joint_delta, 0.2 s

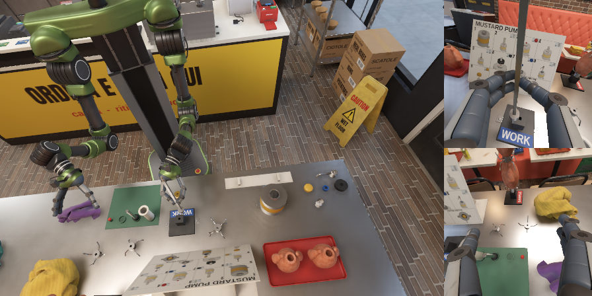R joints 27 11 132 50 -96 85, 576 -356 1063, 76 -20 -62, -25 -97 0, 126, tips 0 -75 146, 12 74 147, -12 74 147. L joints -17 11 109 43 -51 65, 691 -1 1032, 95 -14 -27, -13 -99 4, 1, tips 0 8 144, 12 -10 146, -12 -10 146. Torso joints 569. Base. Camera 1073 107 1830, -55 15 -82, 38 92 -8

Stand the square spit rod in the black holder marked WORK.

R500500501500500500500 L488512479530501416499t500475485i500525486m500525486 B500500500
